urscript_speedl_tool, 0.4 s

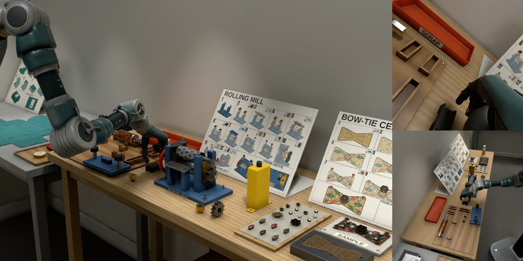R -149 606 1639, 0 100 1, 71 0 70, 32, tips 15 14 124, 15 79 125, 6 44 74, -10 40 65, -21 39 59. Base. Camera 648, 0 29 96, 100 0 0

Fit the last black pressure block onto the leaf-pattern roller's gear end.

speedl(in_tool([-0.002, 0.001, 0.000, 0.00, 0.00, 0.51]), a=5)
rq_move(169)
set_thumb([0.000, 0.000, 0.000])
set_index([0.000, 0.000, 0.000])
set_middle([0.000, 0.000, 0.000])
set_ring([0.000, 0.000, 0.000])
set_little([0.000, 0.000, 0.000])
set_base([0.000, 0.000, 0.000])
